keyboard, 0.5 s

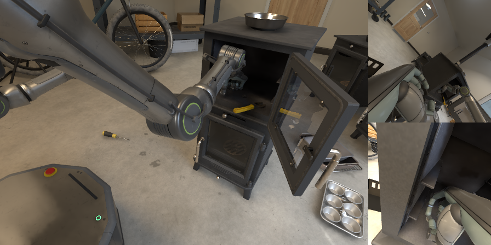R 190 412 796, -11 97 19, 60 -9 79, 0, tips 13 43 129, 30 64 131, 8 53 88, -12 48 78, -25 47 70. L -219 319 808, 81 0 -59, -59 -1 -81, 19, tips 20 -30 128, 20 -82 130, 7 -51 88, -12 -48 78, -26 -47 71. Camera 921, 2 59 81, 100 -3 0

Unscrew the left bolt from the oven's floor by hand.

R> z7 thumb 9 -8 0 index -8 7 0
